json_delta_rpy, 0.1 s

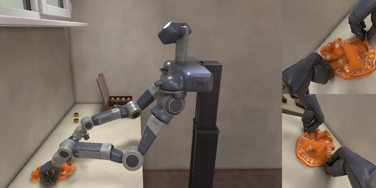R 657 86 817, 9 6 -99, 83 55 10, 0, tips 15 37 125, 21 50 125, 4 50 127, -13 47 122, -27 48 110. L 653 262 816, 2 0 -100, -98 18 -2, 0, tips 16 -35 125, 22 -49 125, 5 -47 125, -13 -47 122, -27 -49 110. Base. Camera 116 1115 1542, 10 -95 -29, -99 -11 0

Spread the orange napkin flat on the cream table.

{"right": {"position": {"x": 0.6, "y": -0.6, "z": 3.7}}, "left": {"position": {"x": -0.3, "y": 0.2, "z": 3.2}, "rotation": {"roll": -0.5, "pitch": -0.2, "yaw": 0.0}}}
